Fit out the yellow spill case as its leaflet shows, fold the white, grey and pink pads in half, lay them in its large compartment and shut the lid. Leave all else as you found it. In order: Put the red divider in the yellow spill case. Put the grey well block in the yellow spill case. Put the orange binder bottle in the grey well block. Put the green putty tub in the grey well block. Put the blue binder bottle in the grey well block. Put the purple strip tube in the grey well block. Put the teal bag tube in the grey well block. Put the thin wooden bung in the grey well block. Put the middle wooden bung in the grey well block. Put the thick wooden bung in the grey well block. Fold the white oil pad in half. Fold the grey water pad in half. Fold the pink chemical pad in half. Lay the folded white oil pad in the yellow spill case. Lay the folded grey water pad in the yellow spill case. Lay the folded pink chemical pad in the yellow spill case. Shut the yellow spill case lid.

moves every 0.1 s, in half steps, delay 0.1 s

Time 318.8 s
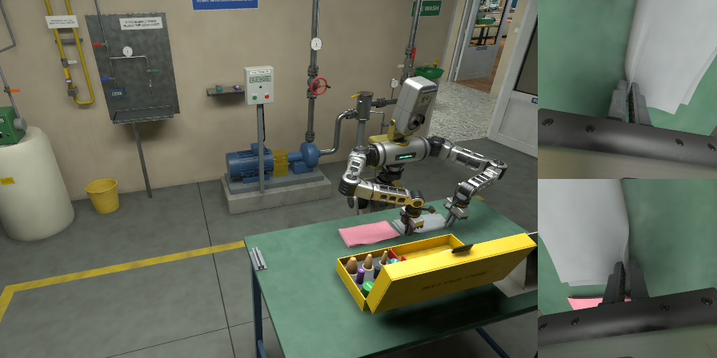C530 R661762568507599515526512404009e587697573 L713761581486599509474487596006e778707621

hold
L500500500500500500500
hold
L501502497
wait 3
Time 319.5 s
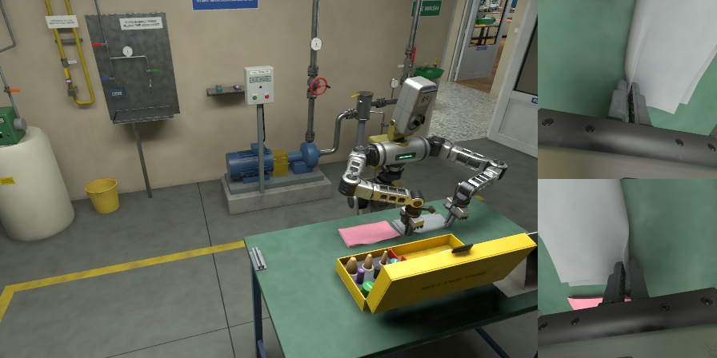C530 R661762568507599515526512404009e587697573 L713761581486599510474487596006e778707621

L500500500500500500500
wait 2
L501502497
L501502497500500500510
L501506497500500500504
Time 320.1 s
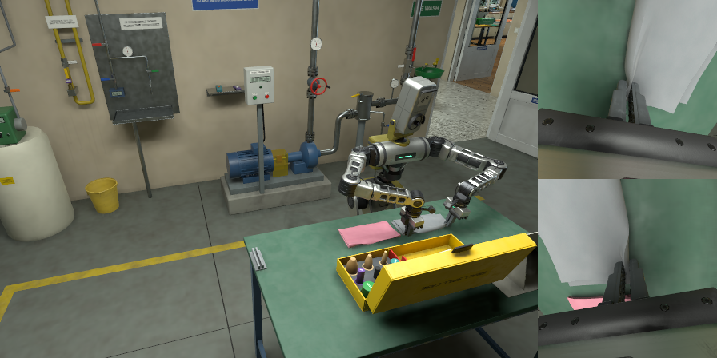C530 R661762568507599515526512404009e587697573 L713761581486599510474487596006e778707621

L502512499499500498500
L503510501
L502506504499500498511
L501506506
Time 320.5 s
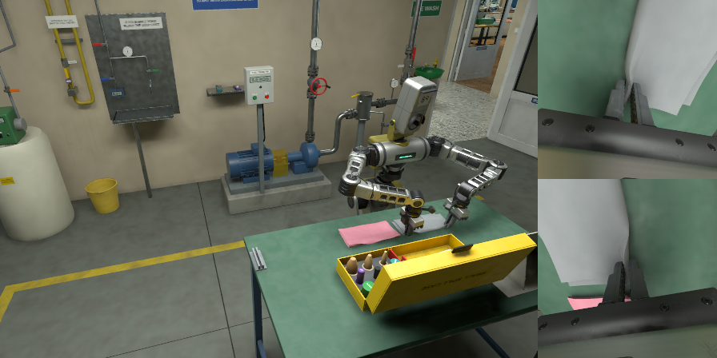C530 R661762568508599515526512404009e587697573 L713762581486599509474488596013e778707621

L499506507502500499506
L499504507
hold
L498502505
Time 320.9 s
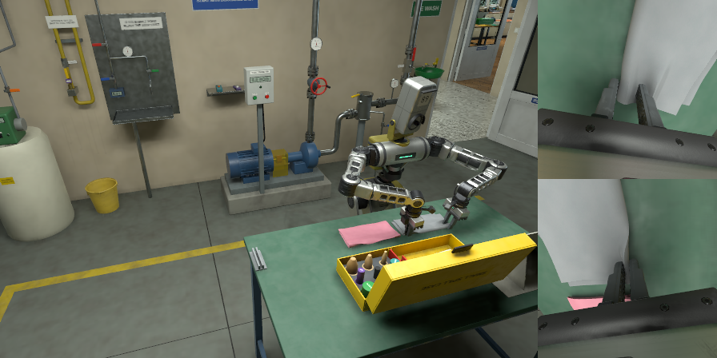C530 R661762568507599515526512404009e587697573 L713762582487599509474488596027e778707621

hold
hold
L498504505500500500494
L498504508500500500490
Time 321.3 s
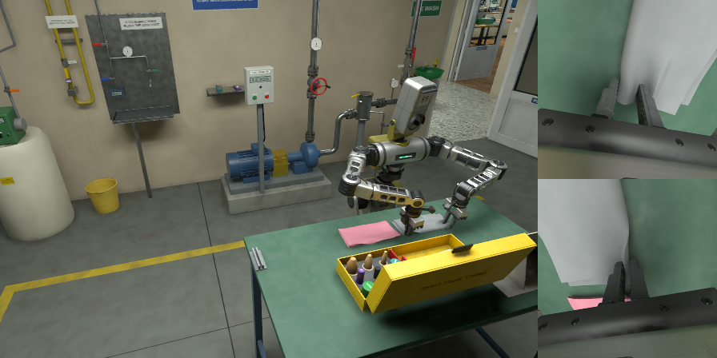C530 R661762568507599515526512404009e587697573 L713762582487599509474488596027e778707621

L499502510501500502490
L498504508501500502491
L499504510500500500491
L499506510502500499494
